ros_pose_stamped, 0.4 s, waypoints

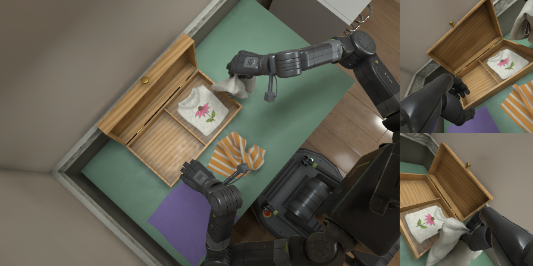R 589 -34 1017, 10 3 -99, 91 41 10, 2, tips 13 41 123, 16 59 126, 4 57 126, -12 51 122, -27 52 109. L 471 288 982, 1 0 -100, -100 0 -1, 33, tips 15 -23 124, 21 -70 125, 4 -71 125, -13 -70 121, -28 -73 109. Base. Camera 444 323 2115, 10 -12 -99, -75 -66 0
right_pose: {position: {x: 0.5890, y: -0.0342, z: 1.0166}, orientation: {x: 0.541, y: 0.840, z: 0.039, w: 0.033}}
right_gripper: {position: 0.0017}
right_thumb: {thumb_x: 0.0131, thumb_y: 0.0414, thumb_z: 0.1229}
right_index: {index_x: 0.0156, index_y: 0.0592, index_z: 0.1258}
right_middle: {middle_x: 0.0037, middle_y: 0.0570, middle_z: 0.1264}
right_ring: {ring_x: -0.0125, ring_y: 0.0507, ring_z: 0.1218}
right_little: {little_x: -0.0273, little_y: 0.0522, little_z: 0.1092}
left_pose: {position: {x: 0.4709, y: 0.2879, z: 0.9815}, orientation: {x: -0.707, y: 0.707, z: -0.003, w: 0.001}}
left_gripper: {position: 0.0328}
left_thumb: {thumb_x: 0.0150, thumb_y: -0.0228, thumb_z: 0.1240}
left_index: {index_x: 0.0209, index_y: -0.0704, index_z: 0.1251}
left_middle: {middle_x: 0.0036, middle_y: -0.0707, middle_z: 0.1249}
left_ring: {ring_x: -0.0126, ring_y: -0.0705, ring_z: 0.1213}
left_little: {little_x: -0.0277, little_y: -0.0731, little_z: 0.1089}
base: {forward: 0.0000, left: 0.0000, turn_left: 0.000}

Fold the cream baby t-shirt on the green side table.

right_pose: {position: {x: 0.5999, y: -0.0069, z: 1.0172}, orientation: {x: 0.606, y: 0.793, z: 0.049, w: 0.043}}
right_gripper: {position: 0.0000}
right_thumb: {thumb_x: 0.0191, thumb_y: 0.0734, thumb_z: 0.1059}
right_index: {index_x: 0.0192, index_y: 0.0372, index_z: 0.1169}
right_middle: {middle_x: 0.0047, middle_y: 0.0443, middle_z: 0.1202}
right_ring: {ring_x: -0.0122, ring_y: 0.0502, ring_z: 0.1213}
right_little: {little_x: -0.0273, little_y: 0.0514, little_z: 0.1092}
left_pose: {position: {x: 0.4709, y: 0.2881, z: 0.9815}, orientation: {x: -0.707, y: 0.707, z: -0.003, w: 0.001}}
left_gripper: {position: 0.0331}
left_thumb: {thumb_x: 0.0150, thumb_y: -0.0229, thumb_z: 0.1240}
left_index: {index_x: 0.0211, index_y: -0.0705, index_z: 0.1250}
left_middle: {middle_x: 0.0039, middle_y: -0.0714, middle_z: 0.1248}
left_little: {little_x: -0.0277, little_y: -0.0732, little_z: 0.1089}
